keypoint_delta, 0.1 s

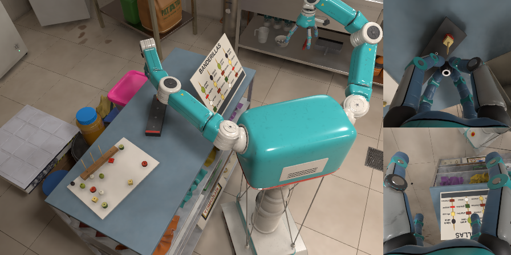R 470 914 1249, 0 100 0, -98 0 -22, 126, tips 0 -73 123, 72 0 123, 0 72 123, -72 0 123. L -251 1125 1231, 0 100 1, 22 -2 98, 14, tips 0 13 123, 14 0 123, 0 -15 123, -13 0 124. Base. Camera 1313, -4 78 62, 100 5 0

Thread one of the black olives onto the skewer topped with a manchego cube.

R500500500 L500505501496499486503499514t500488494i484500491m500517491r517500490 B500500500
